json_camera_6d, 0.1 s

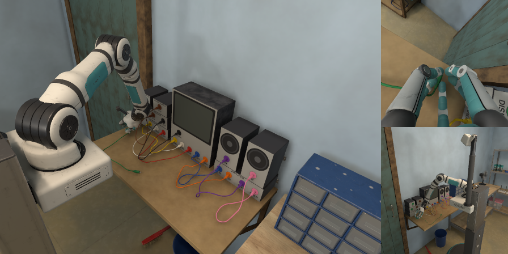R -367 -11 1431, -52 31 80, 83 -5 56, 23, tips 0 -16 147, 14 -5 147, 9 13 147, -20 18 151, -27 -3 151. Base. Camera 853, 7 -83 -55
{"arm": {"position": [-0.367, -0.011, 1.431], "rotation": [-0.212, -0.950, 0.231, 0.829, -0.049, 0.558], "gripper": 0.023, "thumb": [0.000, -0.016, 0.147], "index": [0.014, -0.005, 0.147], "middle": [0.009, 0.013, 0.147], "ring": [-0.020, 0.018, 0.151], "little": [-0.027, -0.003, 0.151]}, "base": [0.000, 0.000, 0.000]}

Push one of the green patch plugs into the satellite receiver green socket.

{"arm": {"position": [-0.368, -0.034, 1.412], "rotation": [-0.144, -0.964, 0.223, 0.859, -0.010, 0.513], "gripper": 0.008, "thumb": [0.000, -0.015, 0.147], "index": [0.015, -0.005, 0.147], "middle": [0.009, 0.013, 0.147], "ring": [-0.019, 0.005, 0.145], "little": [-0.019, 0.008, 0.146]}, "base": [0.000, 0.000, 0.000]}
